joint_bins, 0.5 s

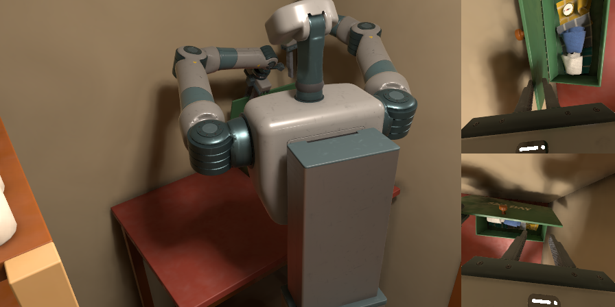R joints 102 24 -92 50 -90 95 9, 811 -283 386, 10 -8 -99, 28 -95 10, 59. L joints 102 1 -106 75 -109 79 4, 776 -50 310, 53 16 -83, -80 -23 -56, 24. Torso joints 795. Base. Camera -761 368 980, 85 -18 -50, -25 -97 -7

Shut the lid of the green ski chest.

128 128 128 128 128 128 128 118 127 126 121 156 113 135 160 47 128 128 128 128
